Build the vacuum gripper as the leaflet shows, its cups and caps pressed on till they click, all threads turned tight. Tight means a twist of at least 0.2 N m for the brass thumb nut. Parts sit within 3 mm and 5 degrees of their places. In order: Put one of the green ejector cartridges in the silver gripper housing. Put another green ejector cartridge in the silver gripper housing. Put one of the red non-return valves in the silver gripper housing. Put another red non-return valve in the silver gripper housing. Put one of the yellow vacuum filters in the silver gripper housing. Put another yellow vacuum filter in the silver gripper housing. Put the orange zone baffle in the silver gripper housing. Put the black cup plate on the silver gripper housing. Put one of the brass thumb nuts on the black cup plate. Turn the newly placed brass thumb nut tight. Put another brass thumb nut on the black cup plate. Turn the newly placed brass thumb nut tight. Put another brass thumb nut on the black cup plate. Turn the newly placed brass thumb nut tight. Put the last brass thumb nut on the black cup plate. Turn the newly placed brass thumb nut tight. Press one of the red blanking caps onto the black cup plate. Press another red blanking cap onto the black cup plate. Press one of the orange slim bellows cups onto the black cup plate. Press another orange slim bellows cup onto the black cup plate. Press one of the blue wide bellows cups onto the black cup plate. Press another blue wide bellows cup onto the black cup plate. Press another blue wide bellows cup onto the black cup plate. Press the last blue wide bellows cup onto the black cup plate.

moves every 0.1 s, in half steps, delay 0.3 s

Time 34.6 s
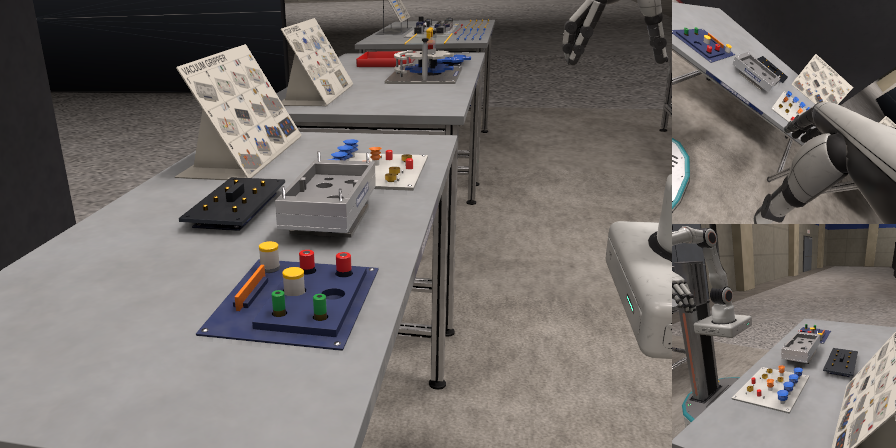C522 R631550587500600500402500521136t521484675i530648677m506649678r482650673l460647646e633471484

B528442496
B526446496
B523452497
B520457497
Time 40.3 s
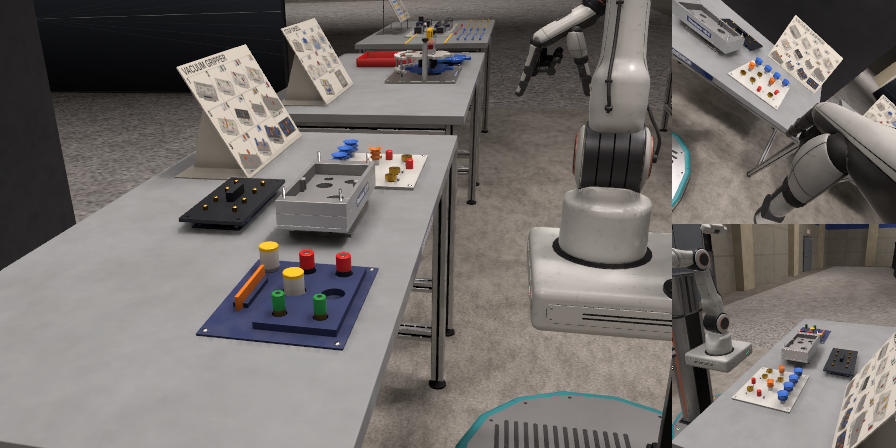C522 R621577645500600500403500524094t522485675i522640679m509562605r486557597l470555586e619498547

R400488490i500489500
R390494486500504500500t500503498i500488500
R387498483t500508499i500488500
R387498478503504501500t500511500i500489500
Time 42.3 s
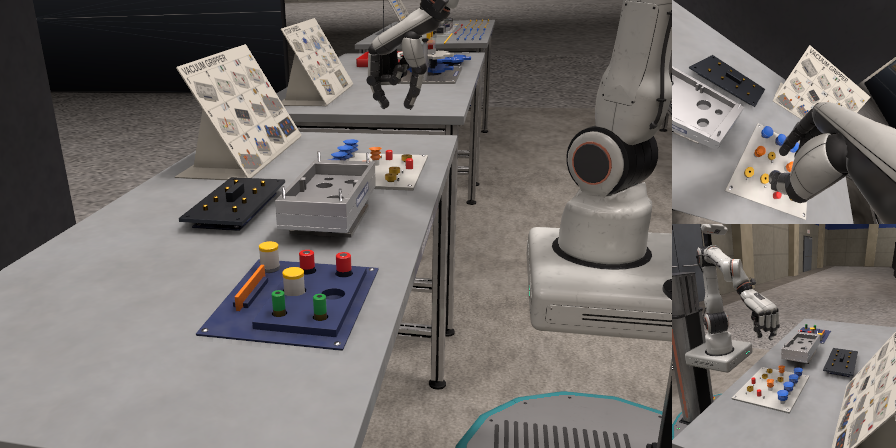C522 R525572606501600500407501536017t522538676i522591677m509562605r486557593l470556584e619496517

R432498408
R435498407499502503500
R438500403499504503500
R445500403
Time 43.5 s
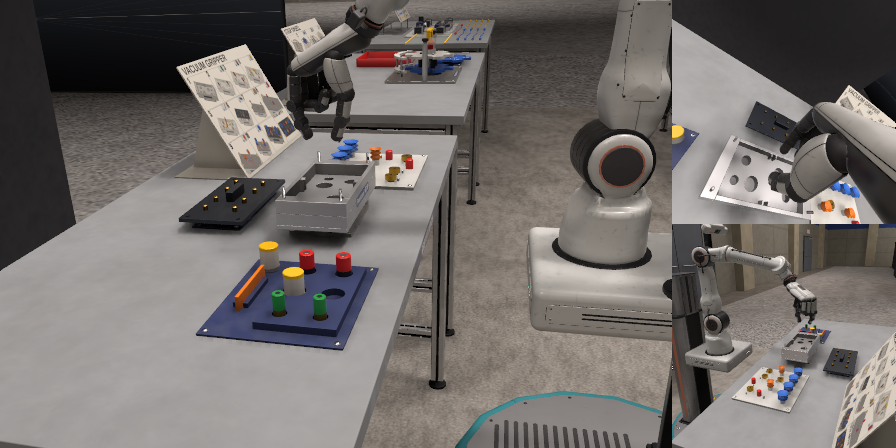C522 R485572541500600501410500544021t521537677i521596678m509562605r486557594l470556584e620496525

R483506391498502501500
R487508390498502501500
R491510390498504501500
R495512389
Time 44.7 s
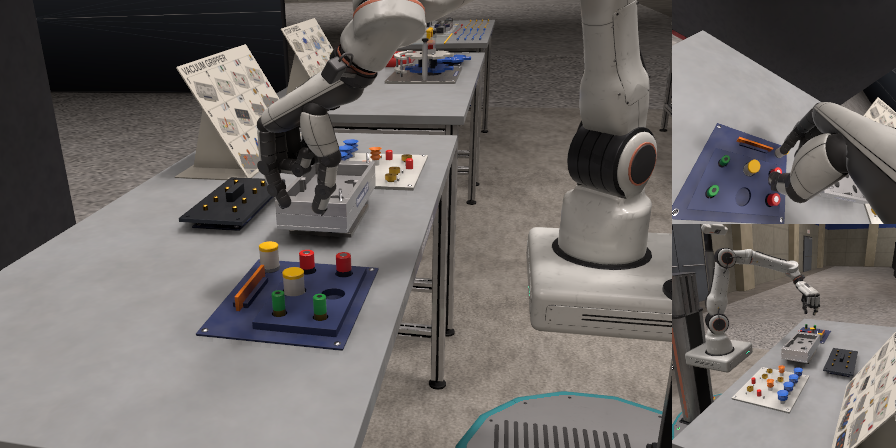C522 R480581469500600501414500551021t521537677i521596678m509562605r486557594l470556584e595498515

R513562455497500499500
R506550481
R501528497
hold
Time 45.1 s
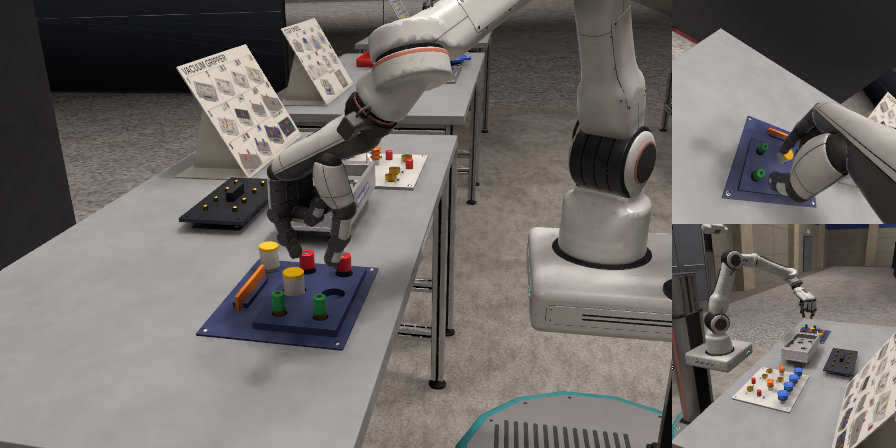C522 R484593451500600501415499552021t521537677i521596678m509562605r486557594l470556584e589501506

hold
hold
hold
R503498503
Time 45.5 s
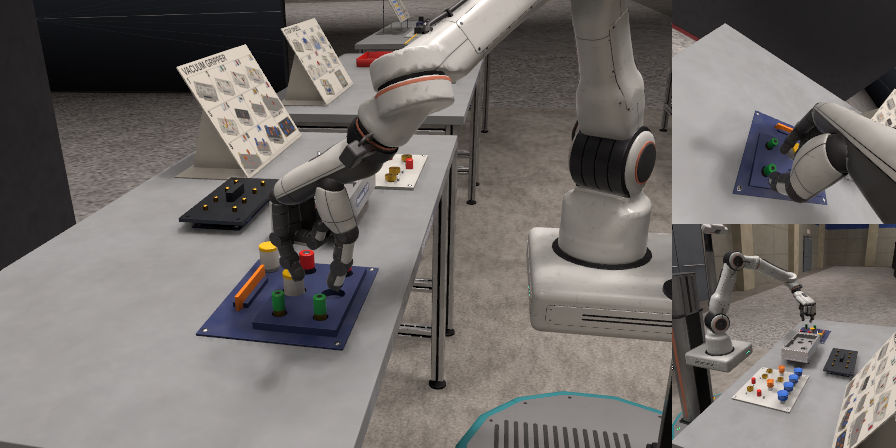C522 R484599449500600501415500552021t521537677i521596678m509562605r486557594l470556584e587502503

R503496503
hold
hold
hold
R504510499
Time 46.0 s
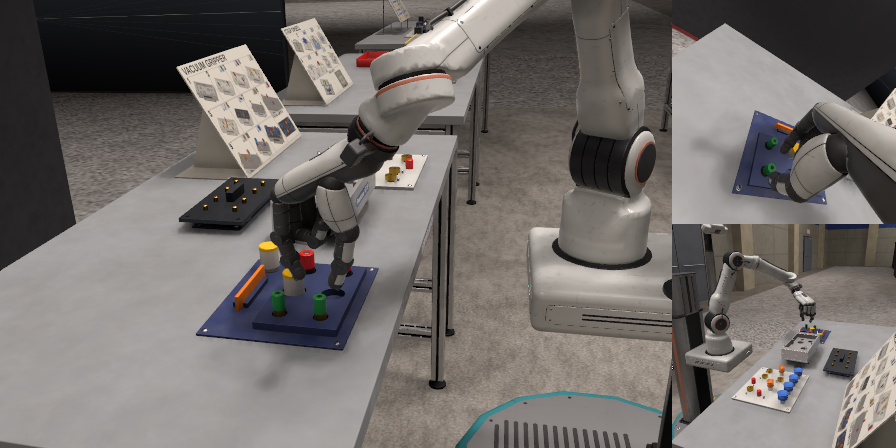C522 R485598450500600500414500552021t521537677i521596678m509562605r486557594l470556584e588502504

R506522498
R504530499
R500530500
R501526502
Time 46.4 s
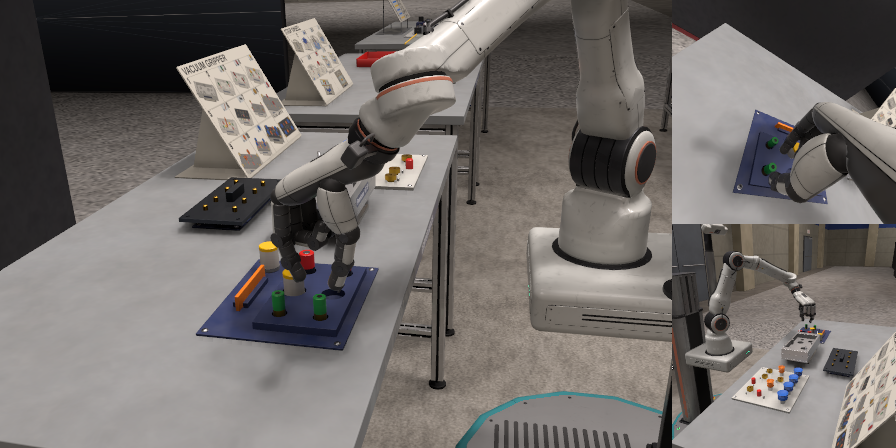C522 R485599449500600500415500552021t521537677i521596678m509562605r486557594l470556584e587502504

R503518501
hold
R501500502
hold
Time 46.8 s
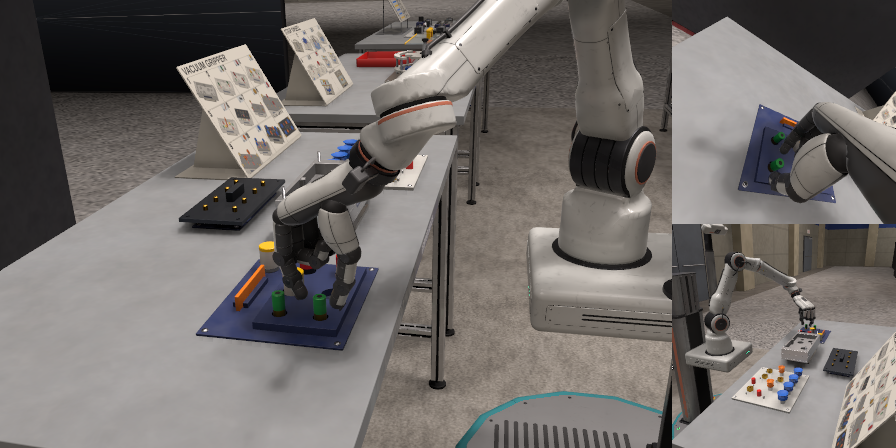C522 R485606449500600500415500552021t521537677i521596678m509562605r486557594l470556584e586503502

Rt500506500i500495500
hold
R503498501t500506500i500495500
Rt500505500i500495500
Rt500504500i500495500
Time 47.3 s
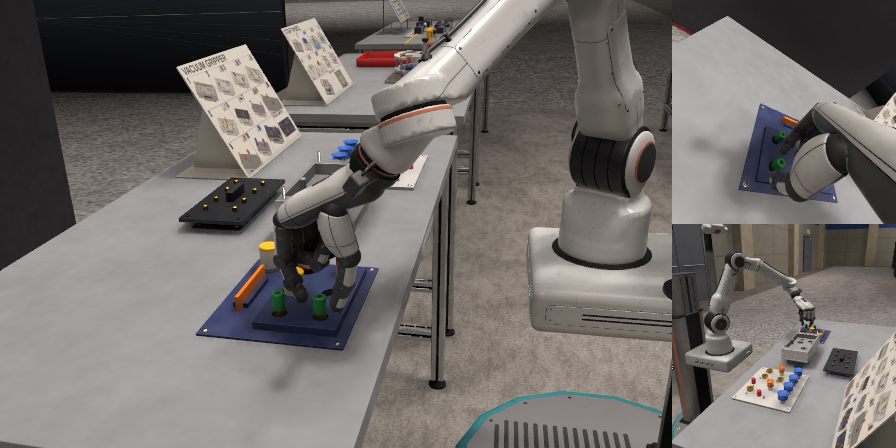C522 R485607449500600500414500552017t521539677i522594678m509562605r486557594l470556584e586503502

Rt500504500i500494500
Rt500504500i501494500
Rt500504500i501494500
Rt500505500i501494500
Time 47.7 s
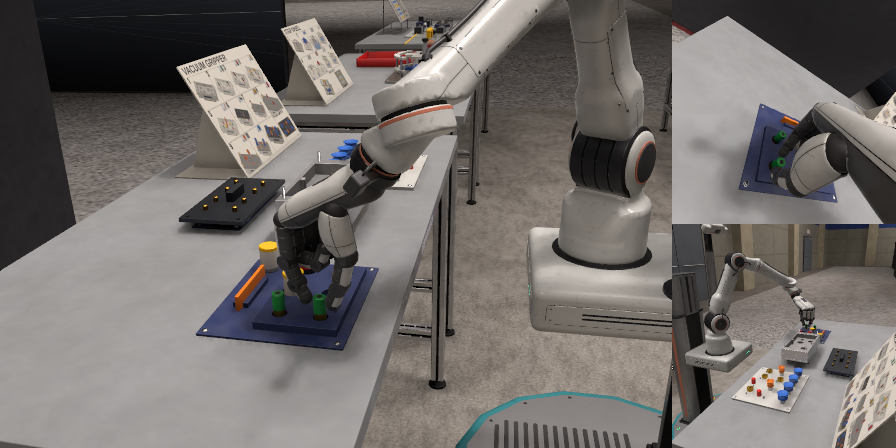C522 R485607449500600500414500552008t521546677i522588678m509562605r486557594l470556584e586503502

Rt500503499i500496499r500500499
Rt501507497i501493497m500500496r500500496l500500497
Rt500509497i501491497m500499495l500500496
R501492502i501492497m500500495r500500496l501500496
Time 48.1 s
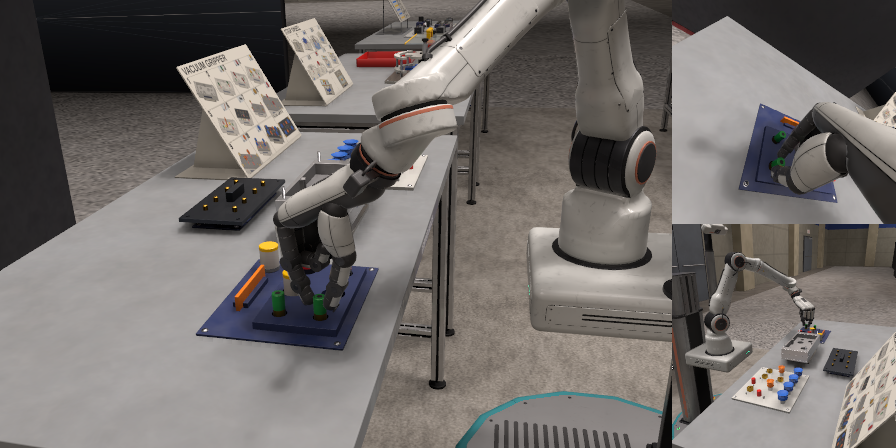C522 R485607449500600500414500552003t522548677i522583679m509562605r486557594l470556584e586503502

R501476502t500510498i501491498m500500495r500500496l501501496
R501462504m500500496r500500496
R501454504t501510497m500500496r500501496l500501497
R503446518500502500500m500500496r500501496l500501497
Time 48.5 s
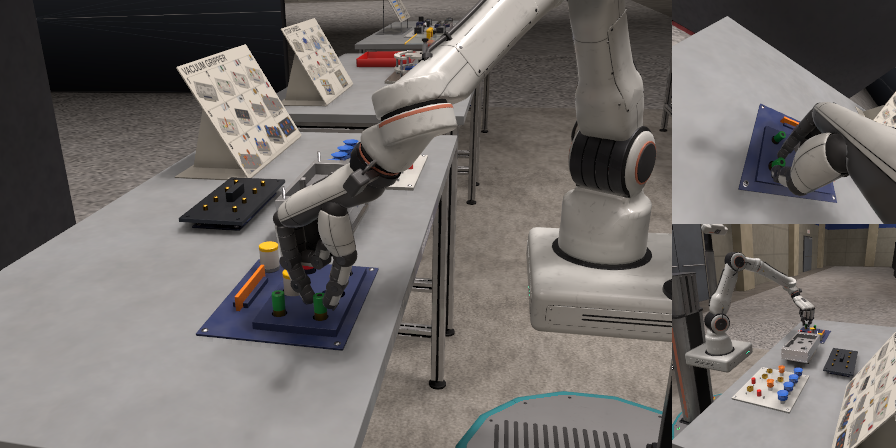C522 R485606449500600500415500552003t521548676i522583678m509562600r486557589l470556580e586503502

R503436542500504500500
R504436567500506500500i502490497m500500496r499501496l500501497
R505446588500506500500t502509498m500500496r499501496l500501497
R505460599500506500500
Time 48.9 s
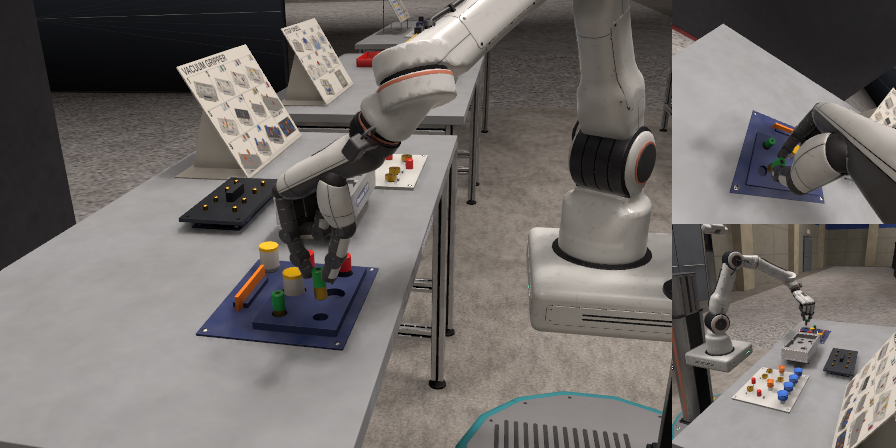C522 R485597450500600500415500552002t521549676i522583679m509562596r486558585l470557577e588502505

R504470603500508500500m500501497r500502498l500501498
R505478605502508499500
R506482607502508499500
R506486607502508499500
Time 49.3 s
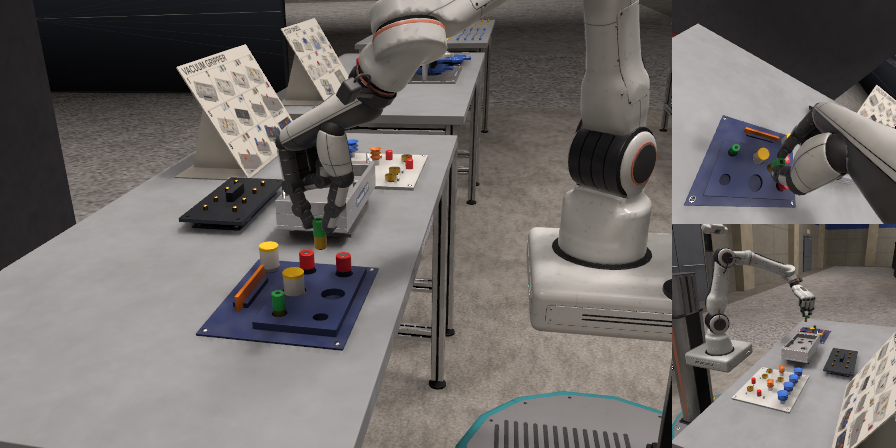C522 R486586468500600499417500556003t522549677i523583679m509563591r486559581l469559573e596498515

R504490607502508499500
R504492607502508499500
R506494607503510501500
R506496609503510501500
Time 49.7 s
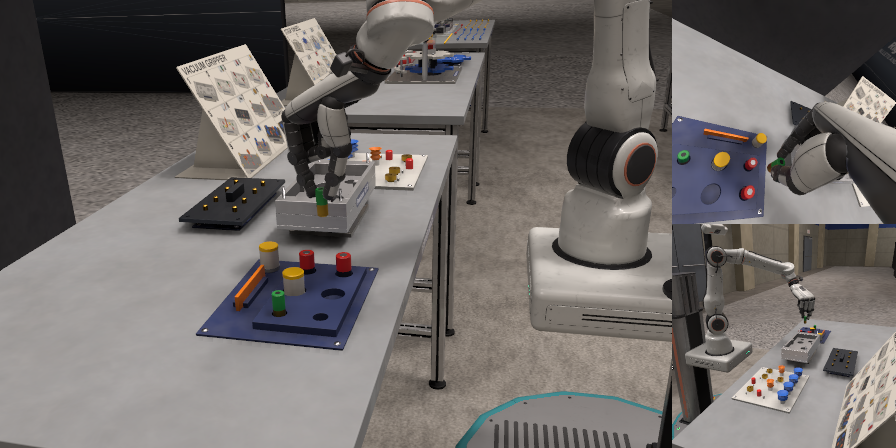C522 R486582493500600499421501561003t522549677i523583679m509564590r486560580l469560572e605496523

R506498607503508501500
R504498607503508501500
R506498607502508499500
R506498607503508501500
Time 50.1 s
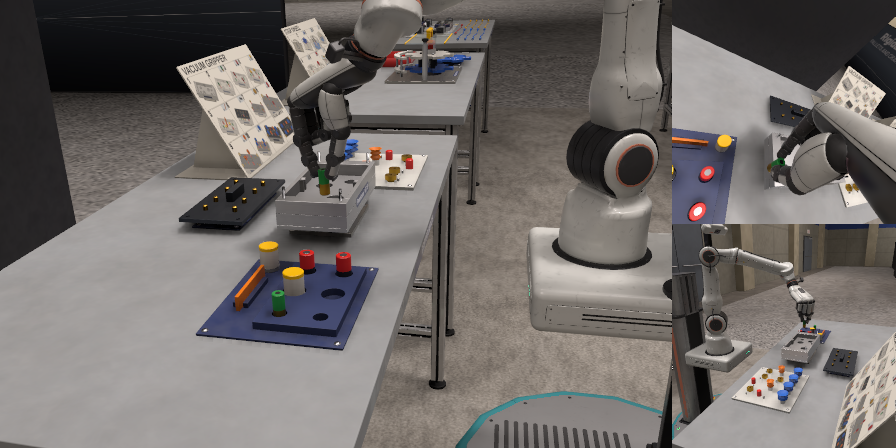C522 R486581516500600499425501566003t522549677i523583679m509564590r486560580l469560572e612496526

R504498607504508500500
R504500607504510500500
R504500607503510501500
R504502603503508501500
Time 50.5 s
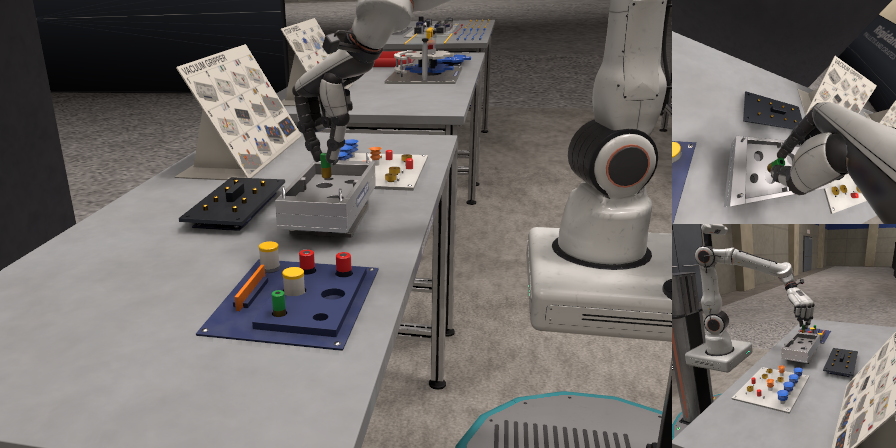C522 R487581539500600498428501570003t522549677i523583679m509564590r486560580l469560572e615496526

R504504597503506501500
R503508578503506501500
R502514552
R502514527
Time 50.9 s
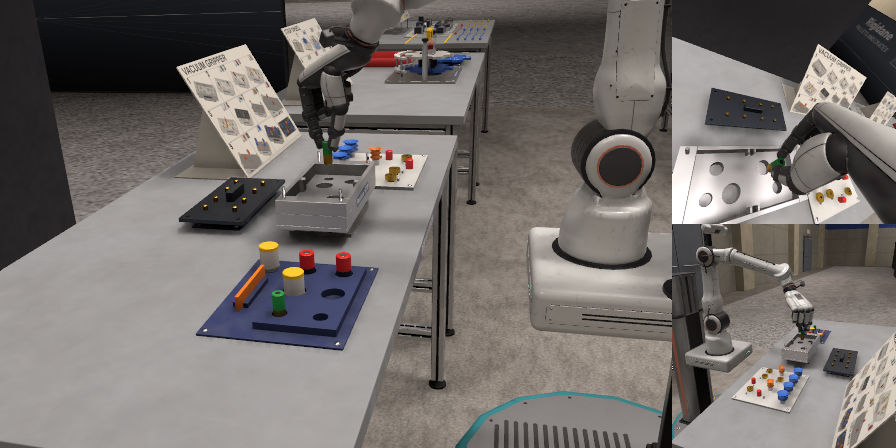C522 R487581562500600499433501574003t522549677i523583679m509564590r486560580l469560572e614496526

hold
R500500500503502501500
R500498500
hold
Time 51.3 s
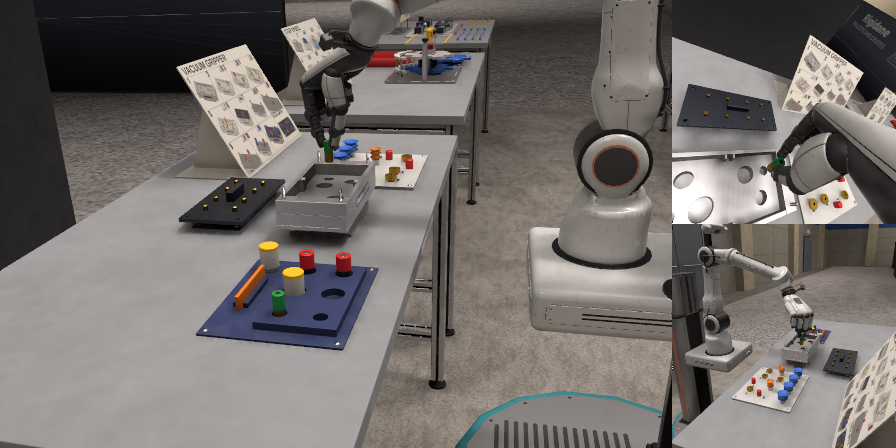C522 R487584572500600499434501575003t522549677i523583679m509564590r486560580l469560572e611496526

R502498499502500499500
R502500499503500501500
R500506500503500503500
R499514498505500502500
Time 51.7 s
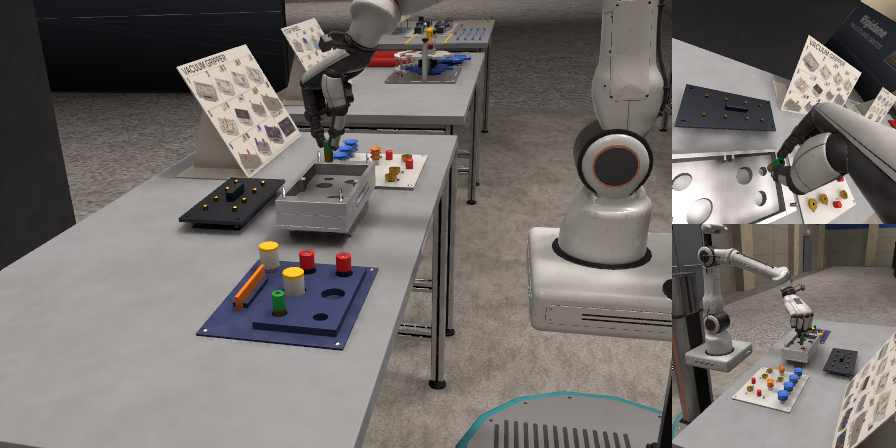C522 R487584572500600500435500576003t522549677i523583679m509564590r486560580l469560572e611496526

R501524497505500502500
R502536499
R500536500501500502500
R500530500
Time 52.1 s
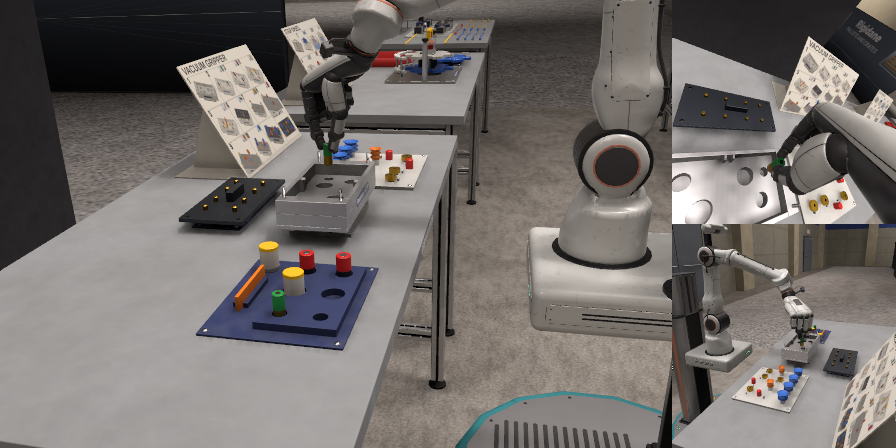C522 R487586572499600503435497576003t522549677i523583679m509564590r486560580l469560572e611496526

R502522499
R503522501
R503520501
R500520500
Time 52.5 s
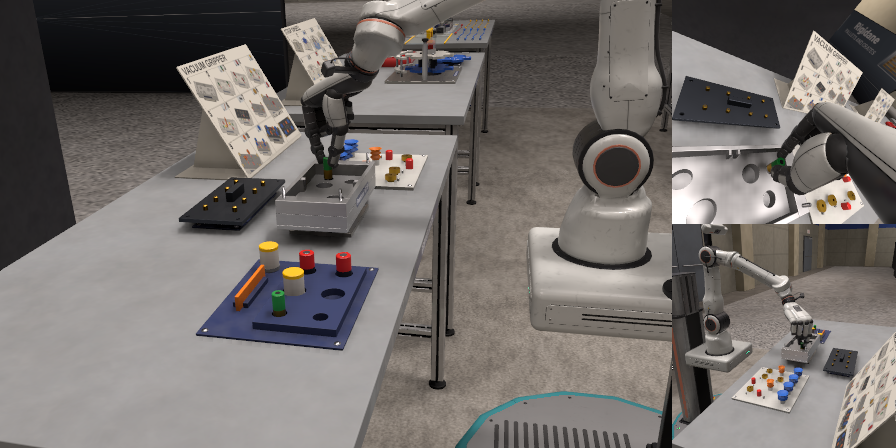C522 R487593572498600504435496576003t522549677i523583679m509564590r486560580l469560572e609496527

R502516499
Rt503509498r499501499
hold
hold
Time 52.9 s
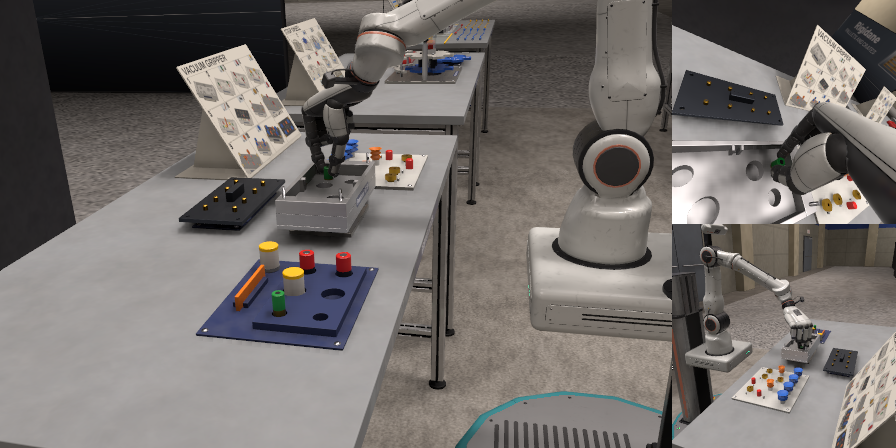C522 R487597572498600503435496576003t522549677i523583679m509564590r486560580l469560572e608496527

Rt501507498i500493497
Rt500502499i500498499
Rt500499500i500501500
Rt500499500
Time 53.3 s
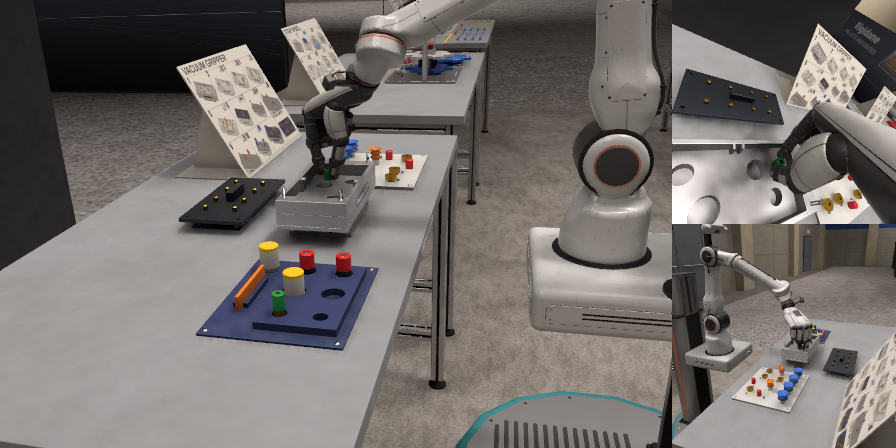C522 R487598572498600504435496576003t523549677i523583679m509564590r485561579l469560572e607496527

Rt500498500i500502500
Rt500497500i500502500
Rt500494500i499507500m500499502r500499502l500499502
Rt499495500m500499507
Rt499498500m500499506r500497509l501497507
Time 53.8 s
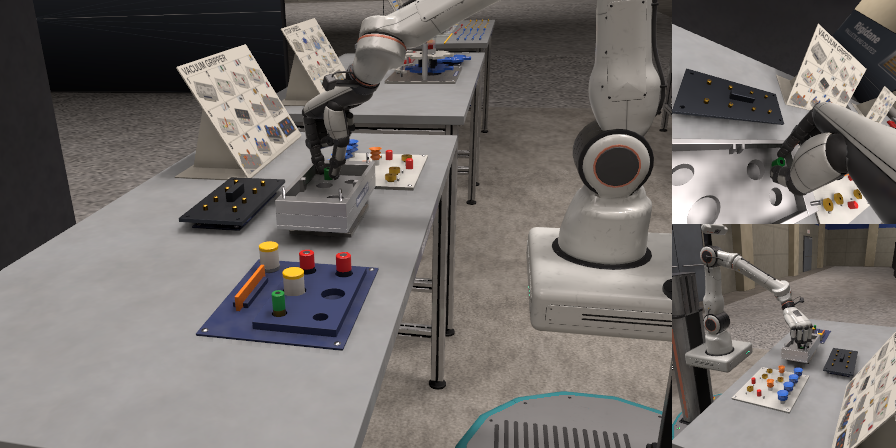C522 R487598572498600504435496576006t522547677i523584679m509564590r485561579l469560572e607496527

Rm499499510r500498506l502496507
Rt499500500i499501499r501497506l501498508
R501494502t500498500i499503499m499500507r501498504l501499505
R501488502r500499504l500501504
